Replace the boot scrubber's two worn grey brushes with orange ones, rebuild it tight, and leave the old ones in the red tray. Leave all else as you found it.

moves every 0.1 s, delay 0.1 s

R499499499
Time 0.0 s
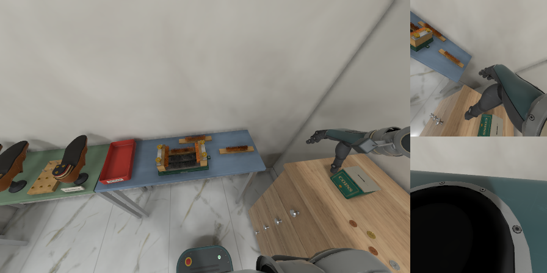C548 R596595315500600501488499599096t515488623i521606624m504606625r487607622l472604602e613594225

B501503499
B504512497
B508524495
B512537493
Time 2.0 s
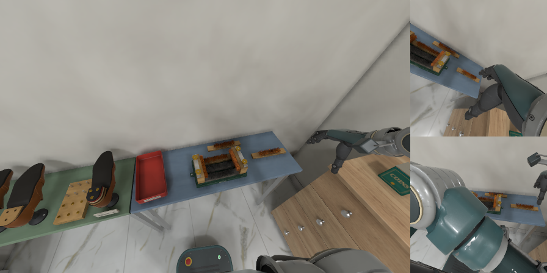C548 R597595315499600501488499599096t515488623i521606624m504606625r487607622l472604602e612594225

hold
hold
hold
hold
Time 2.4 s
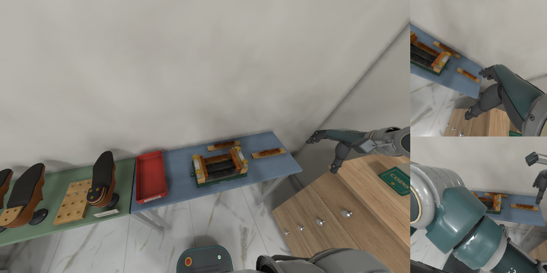C548 R596595315500600501488499599096t515488623i521606624m504606625r487607622l472604602e613594225

hold
hold
R498501499
R499504499e500505499
R499509499e500510500
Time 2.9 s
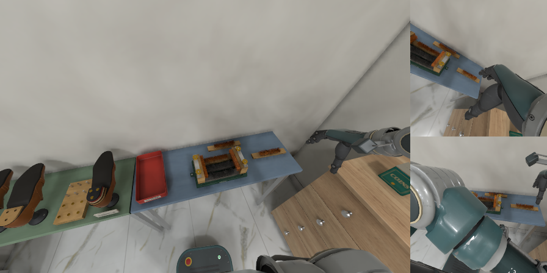C548 R596595315499600501488499599096t515488623i521606624m504606625r487607622l472604602e613594225

R499514500e500516500
R499518500e499520500
R499522500e499523499
R499526499e498525498
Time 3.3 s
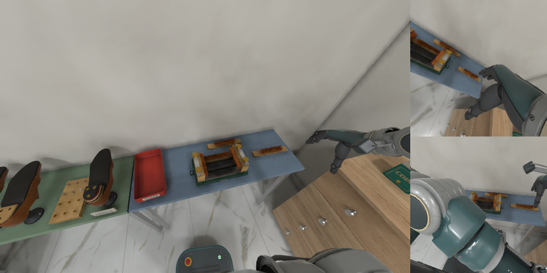C548 R596595315499600501488499599096t515488623i521606624m504606625r487607622l472604602e613593225

R499527499e498525497
R498524499e499524498
R498521499e500522500
R499520499e500522500
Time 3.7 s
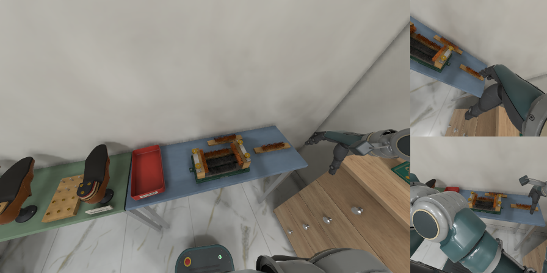C548 R596597315499600501488499599096t515488623i521606624m504606625r487607622l472604602e612593224

R499521500e499523500
R499520500e499522500
R499519499e500521500
R499520499e500522499
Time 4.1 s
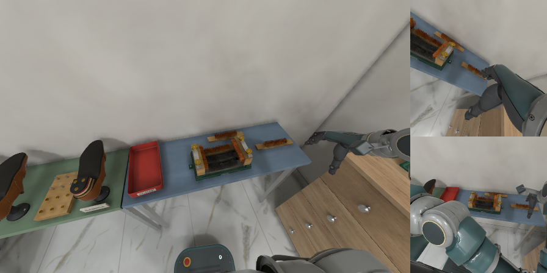C548 R596597315499600501488499599096t515488623i521606624m504606625r487607622l472604602e612594225

R499521499e500522499
R499522500e500522499
R499522500e500523499
R499522499e499524500
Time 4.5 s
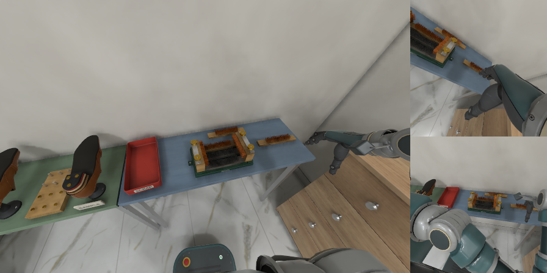C548 R596597315499600501488499599096t515488623i521606624m504606625r487607622l472604602e613593224

R499522499e499524499
R499522499e499523499
R499520500e500521500
R499519500e500521500
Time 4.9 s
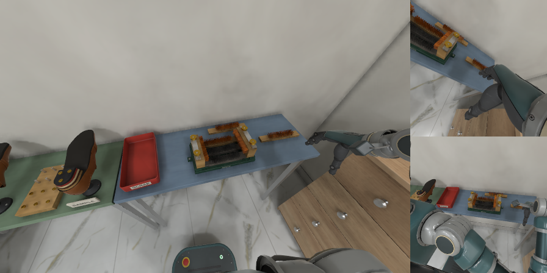C548 R596597315499600501488499599096t515488623i521606624m504606625r487607622l472604602e613593224

R498520500e500521500
R498521499e499522499
R499520499e499522499
R499518499e500521500
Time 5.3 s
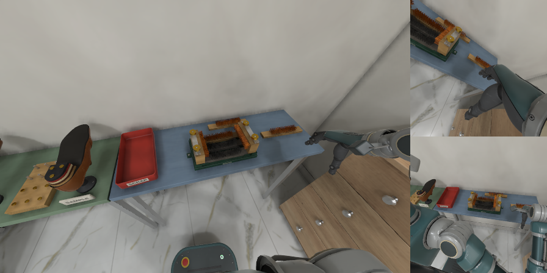C548 R596597315499600501488499599096t515488623i521606624m504606625r487607622l472604602e613593224

R499519499e500521500
R499519500e501520500
R499516500e502519502
R499510500e501515502
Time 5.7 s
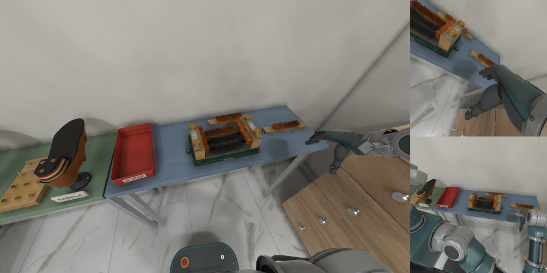C548 R596596315499600501488499599096t515488623i521606624m504606625r487607622l472604602e613593225

R499505499e500508501
hold
hold
hold
hold
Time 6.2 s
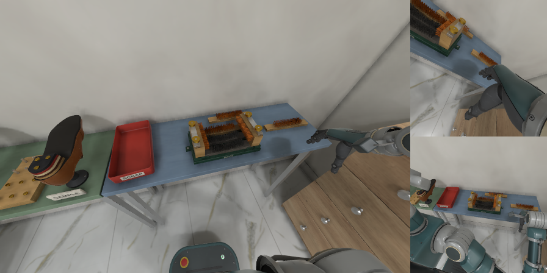C548 R596594315499600501488499599096t515488623i521606624m504606625r487607622l472604602e613593225

Ri501500500r500492501l500499501
Ri502500500m501500500r500462496l502480507
Rm502500500r502438471l505448498
Ri502500500m502500500r502448450l507438471
Rr503475452l505460452
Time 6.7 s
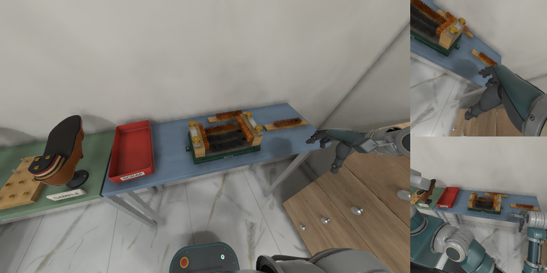C548 R596595315499600501488499599096t515488623i523605624m505606625r487565615l474579609e613593225

hold
Rl500501483
Rl500501497
Rr500500499l501500498
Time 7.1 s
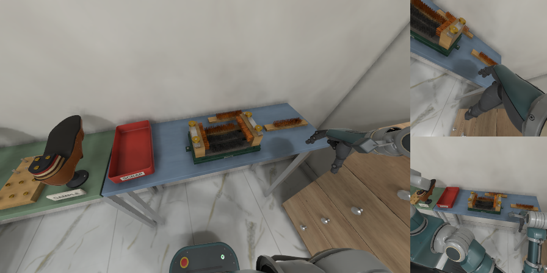C548 R596595315499600501488499599096t515488623i524605624m506606625r490540567l478539562e613593225

R498500501
R496500502500499501500l500500499
R493499504e499503505
R490499506501499502500e498505508
R487500509501499503500e499505510
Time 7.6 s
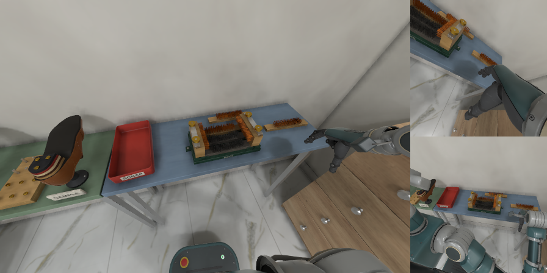C548 R595595316498600501487499599096t515488623i524605624m506606625r490540566l479539560e613594226

R485500510501498503500e499504512
R483498512501497503500e499504515
R480498513501497504500e498504517
R478498514500497504500e499503519
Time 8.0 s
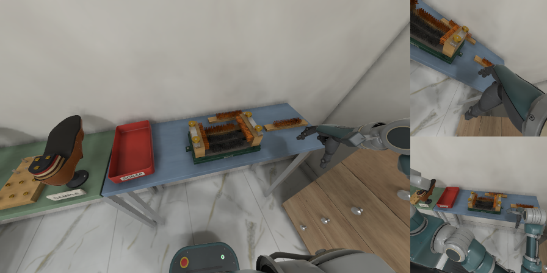C548 R589594320494600502485497599096t515488623i524605624m506606625r490540566l478539560e613595232

R476496514500497504500e499502521
R474495515501496504500e498502522
R473494516501496504500e498501523
R472493516501496503500e498499525
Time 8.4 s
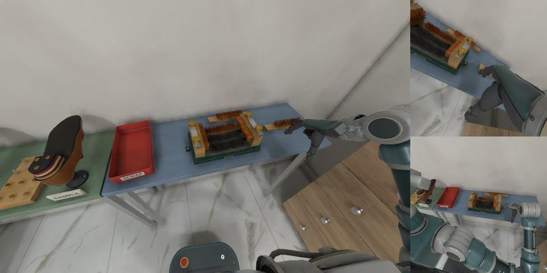C548 R579593326489599501480496598096t515488623i524605624m506606625r490540566l478539560e613595240

R471491515501496503500e498498526
R470490514501496502500e498496526
R470489513500496502500e498494526
R470489512500496502500e498491525
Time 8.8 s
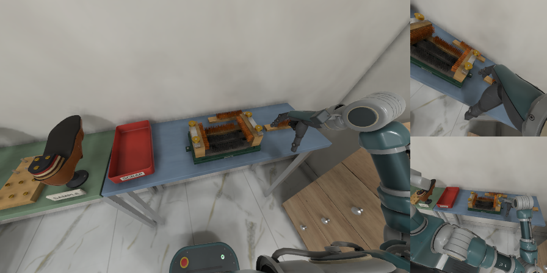C548 R568590333485599501474495597096t515488623i524605624m506606625r490540566l478539560e613593251

R471489511500497501500e498490525
R473488511500498500500e498487525
R475487510500498499500e499485523
R476488508e499482521
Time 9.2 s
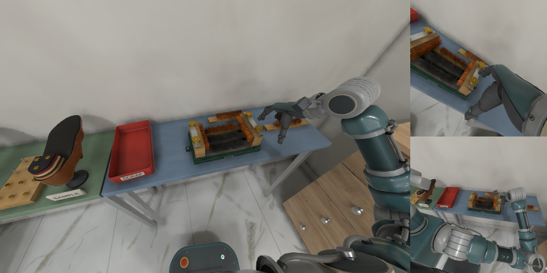C548 R556585338484599500470495595096t515488623i524605624m506606625r490540566l478539560e612588263

R478488507500499499500e500482518
R482488506500500498500e500479517
R485489506500501497500e501477514
R487490505500502497500e502476511
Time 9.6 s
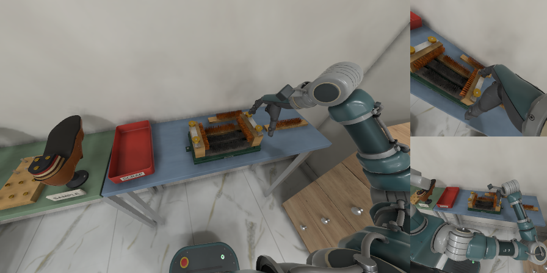C548 R547581341486599499469497595096t515488623i524605624m506606625r490540566l478539560e611580271

R490490504500503497500e502475509
R493491504500504497500e502475507
R496491504500504497500e502476505
R498492503500505497500e502477503
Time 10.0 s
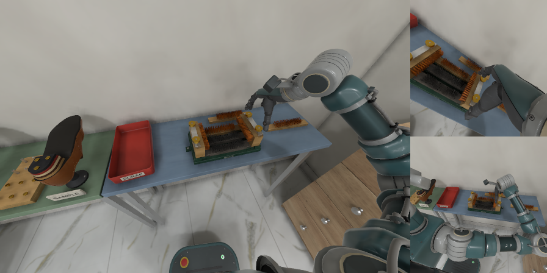C548 R544577343491600499472499596096t515488623i524605624m506606625r490540566l478539560e612570276

R501492502500505497500e502476501
R503493502500506497500e503477499
R504493502500506497500e504481498
R505494502500506498500e503482497
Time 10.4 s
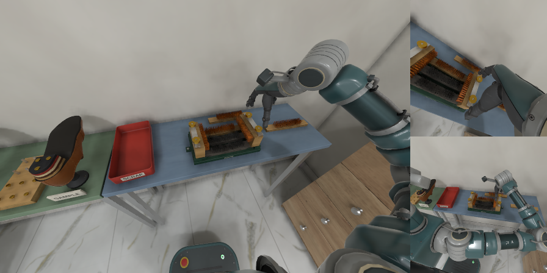C548 R544574345496600499480500598096t515488623i524605624m506606625r490540566l478539560e612561277

R507494502500506498500e504484496
R507494502500506498500
R507495501501506499500
R507495501501506499500
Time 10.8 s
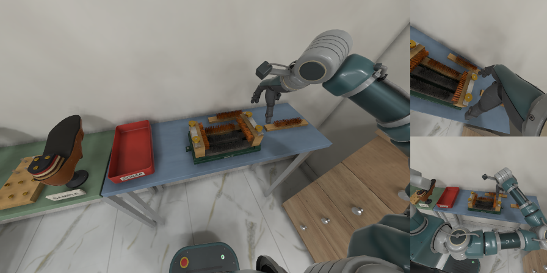C548 R547571346498600499488501599096t515488623i524605624m506606625r490540566l478539560e613554277

R507496500500506499500
R506496500500505499500
R506497500500504499500
R505497500501503499500
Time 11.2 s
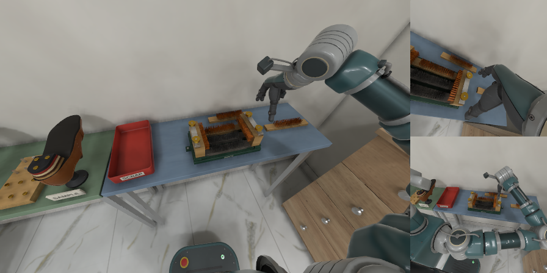C548 R550570347499600499497501600096t515488623i524605624m506606625r490540566l478539560e613554277

R504498499501503500500
R503498499500503500500
hold
R500499499
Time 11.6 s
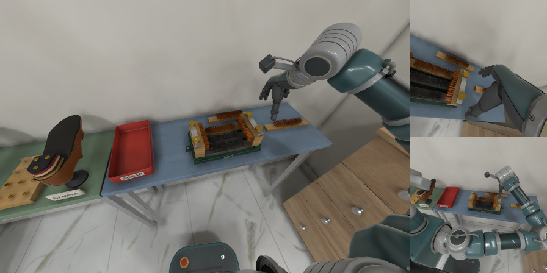C548 R553569347500600500501500600096t515488623i524605624m506606625r490540566l478539560e614553276

hold
hold
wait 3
R498499498
hold
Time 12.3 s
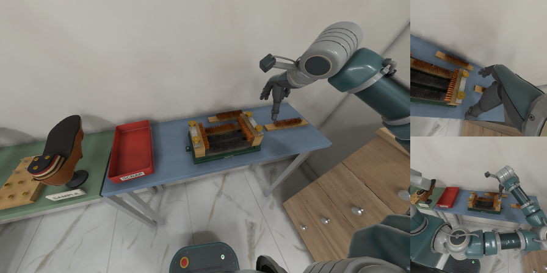C548 R553569347500600500502500600096t515488623i524605624m506606625r490540566l478539560e613553276

hold
hold
R498515498t500504501i500493501m500496500
R497532497t500509501i500488501m500491500
R496541497t500511501i500486500m500488500
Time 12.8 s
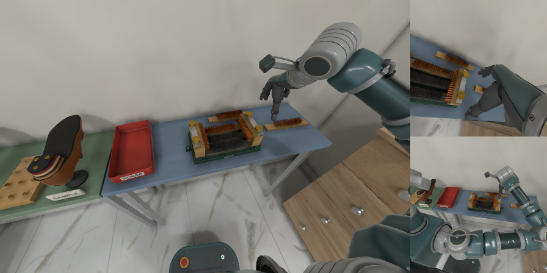C548 R553571347500600500502500600096t515489623i524603625m506605625r490540566l478539560e614554276

R496538497501499500500t500513500i500489500m500488500
R497524497t500512500i500488500m500488500
Rt500512500i500487500m500488500
R499500499t500513500i500488500m500488500
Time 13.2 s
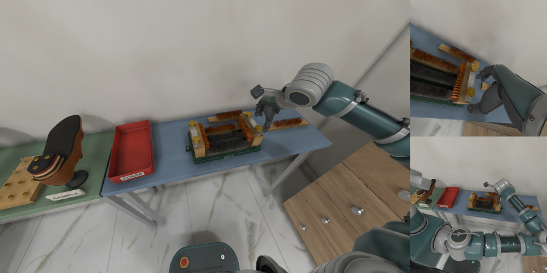C548 R552586346500600500501500600069t515504624i524586625m506590625r490540566l478539560e616557272

Rt500512500i500495500m500488500
Rt500510500i500495500m500493500
Rt500502500m500495500
Rt500502500m500497500
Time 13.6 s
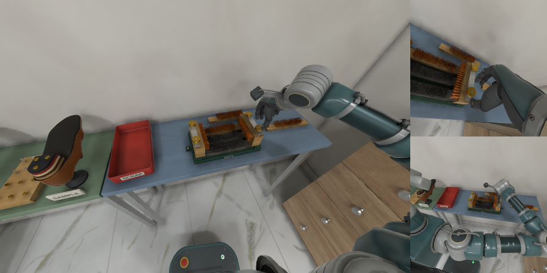C548 R552586346500600501501499600042t515519624i524575625m506576625r490540566l478539560e616557272

Rt500505499i499497499m500496499r500501499l501500499
Rt500501500i500499500m500498500
Rt500506499i500497500m500497499
Rt501519495i499490498m500490497r500500498l500501498
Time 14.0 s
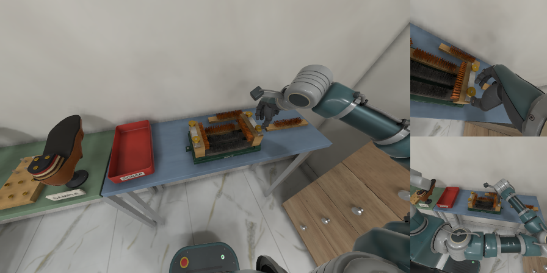C548 R552586346500600500501500600034t515522624i523571625m506572625r490540566l479539559e616557272

Rt500505500i500498500m500498500r499500500l500501500
R499503499t500494502i500503501m500503502r500500501l500500501
R499510500m500506502
R499516500
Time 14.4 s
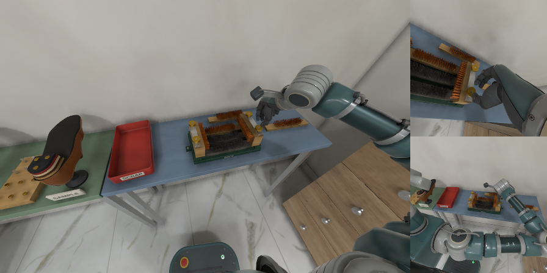C548 R552586346500600501501499600024t515529624i523568625m506568625r490540565l479539559e616558272

R499517499i500501500
R499514498
R499511499
R499507499
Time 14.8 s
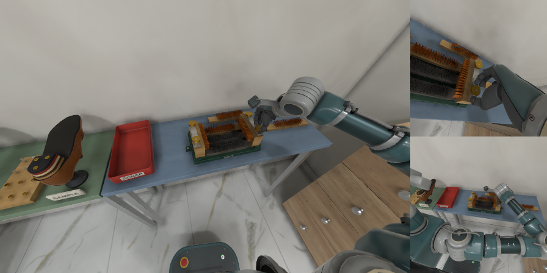C548 R552593347500600500501500600033t515523625i523571626m506571625r490540566l479539560e616559271

hold
R499503498499500500500
Ri501501500
hold
Rt500507499i500496500m500495500
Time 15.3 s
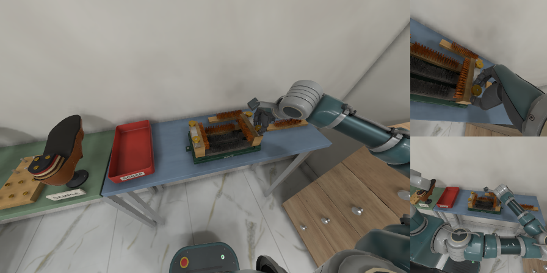C548 R552594347499600501501499600033t515523625i524570625m506571625r490540566l479539560e616559270

R498501499
R498499498499499500500t500503499
R498498499499498500500t500501500i500495500m500496500
R498497499500495500500t500502500i501500500m500499500
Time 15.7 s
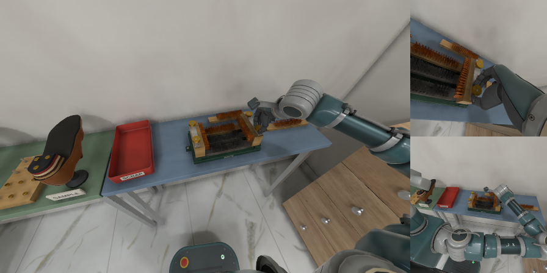C548 R552594347499600501500499600028t515525624i523567625m506567625r490540566l479539560e616559270

R498498499500490500500t501510498i500497499m500496498r500500499l500500499
R499498498500482500500t502518495i499494498m500493497r500500497l500500497
R500499498500471500500t502522493i498491497m500490496l501500497
R500499499500462500500t500513496i499496499m500493497r500500497
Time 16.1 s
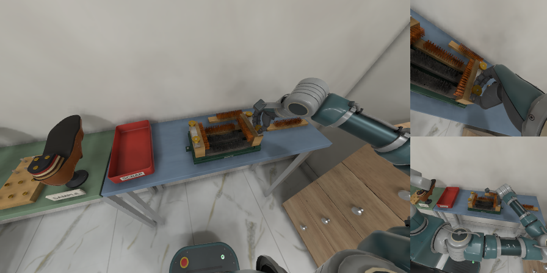C548 R551593346499600500481500598021t516529624i524565625m506566625r490540564l479539558e617559268

R499498499500456500500t499514496i499494499m500491497r500500497l501501498
R499499499500453500500t499516495i499493498m500490496l500500498
R499499500501451500500t499519494i499491498m500489496r500500497l500500498
R499499500501450501500t500520494m500489496l500500498e491504521
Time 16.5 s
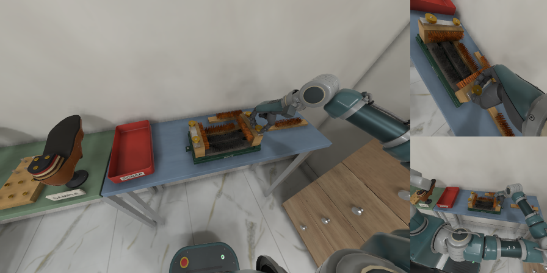C548 R551593346500600500427500568021t516529624i523564625m506566625r491540561l479539555e618559266

R499499500500449501500r500500497l500501498
R499499500500449500500t499520493l500501498
R499499499500448500500
R499499499500448500500r499501499l500501499
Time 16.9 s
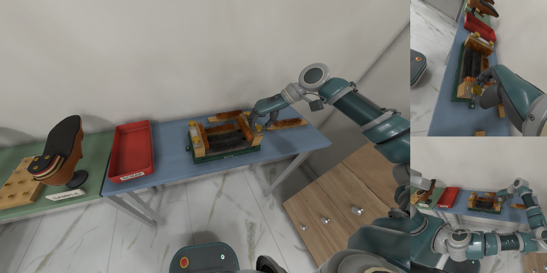C548 R552593347499600500400499503020t516529624i524564625m506565625r491540558l479540552e613561277

R499499500500448500500e471503539
R498499499500448499500
R498499499500448499500i499492497r500501499l500501499e470488535
R498499499500451499500e476473527
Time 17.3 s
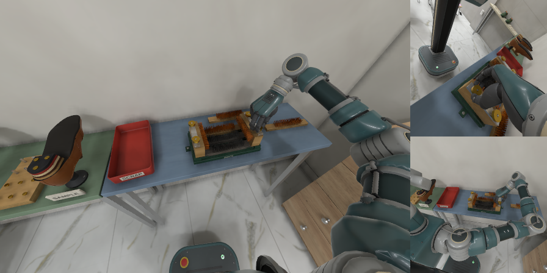C548 R552593347499600500424499435020t516529624i524564625m506565625r490541557l478541552e601563292

R497499499500457499500
R498499499500462499500t498520493r500502499
R498499499500460499500e478449514
R498499498500454499500e475446511
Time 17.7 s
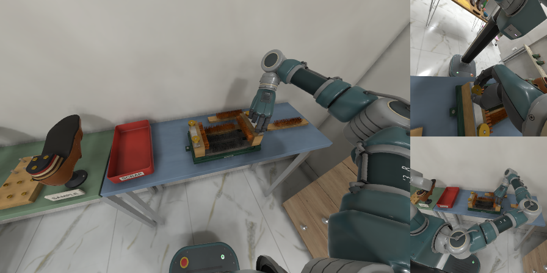C548 R551593347498600500473500404020t517529624i524564624m507565625r490543556l478542551e593550301

R499499498500463499500e480464508
R499499498500481499500
hold
hold
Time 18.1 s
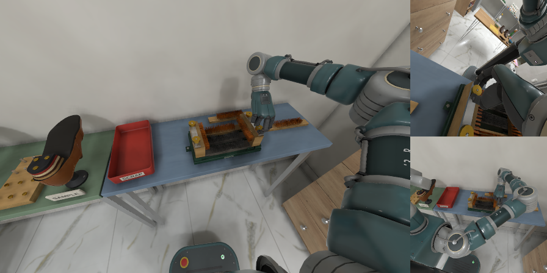C548 R552593347499600500514500401020t517529624i524564624m507565625r490543556l478542551e586536303

R498498498500504499500t497514496i499495499m499493498
R498498498500511499500t499504499i500499499m500498499
R498498498500526499500t500499500i500501500m500501500e507501495
R498498498500539499500t501499500i500501500
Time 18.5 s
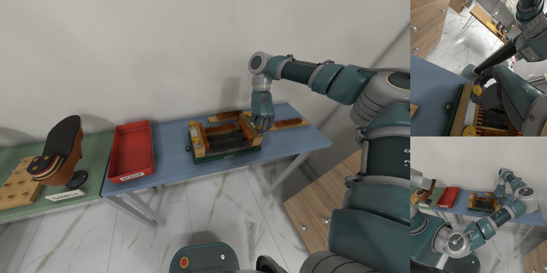C548 R551593347499600500503500400022t516528624i525565624m507566625r490543556l478542551e586536303

R499499498500547499500t500499500i500502500m500501500
R500500498500549499500t500498500i500502500m500502500e525505480
R501500498500549499500t501498500i500502500m500503500
R501499497500549500500i500501500e529503472
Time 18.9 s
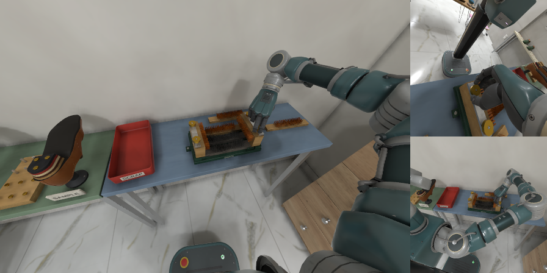C548 R551593347500600500441500419028t516525624i525567625m507568625r490543556l478542551e594537297

R500499497500549500500
R499500498500546500500t499499500r500499502l500499501
R499500498500529500500i499501501m500501500r500498506l501498505
R499499499501511500500
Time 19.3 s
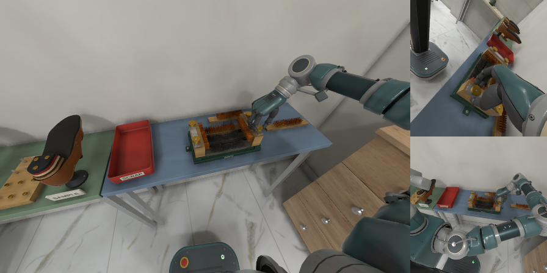C548 R551593347499600500404499473030t517524624i525568625m507570625r490543557l478541551e606539285

Ri499501500l500499503
R499500499t499499500i500501500r500500502l500500503
R498500499500500499500r500500502l500500502
R490502504502500493500e492492509
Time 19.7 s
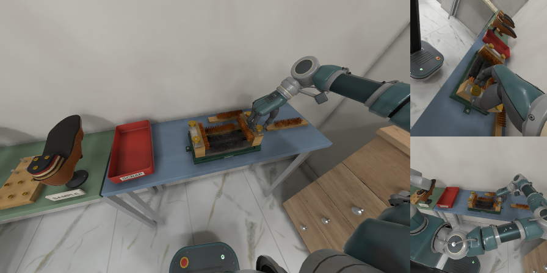C548 R551593347499600501403499476032t516523624i524570625m507571625r490541562l478540557e608539282

R480503509503500487500r500500502l500500501e484485517
R474502505503500489500e484487517
R475500497502500494500t500504500e491491508
R483500486r500499501l501500501
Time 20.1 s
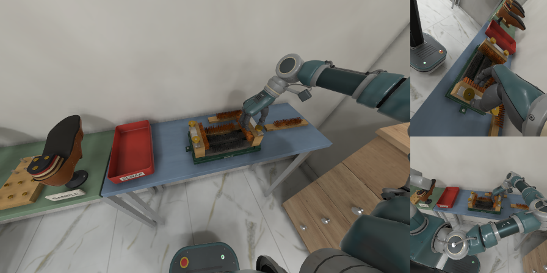C548 R545594349512599504404513477038t513517625i524570625m507571625r490541564l478540558e603535287

R490499479t503508500
R501499477t506507500r500499501l501499501
R511500479t509503500
R519500489t508499500
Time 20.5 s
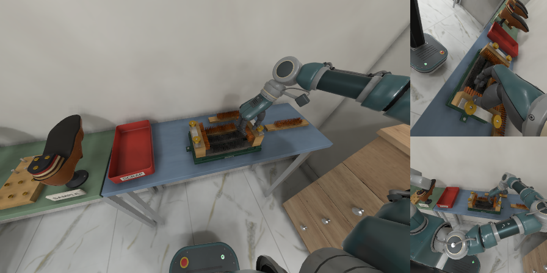C548 R542594342514599505404514477027t512529624i524570625m507571625r490540565l479539559e605534285

R521500500t505496500
R515500511t500496500
R507500517t497495501
R496500518t496495501e488495515
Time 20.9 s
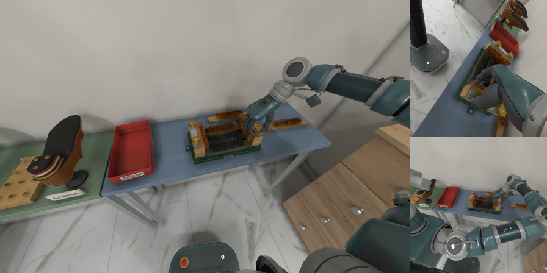C548 R549594344513599504404514477029t521526624i524570625m507571625r490540566l479539559e608537282

R488500517t493497501
R481499509t492501500
R478499498t493506499
R481498486t496508499
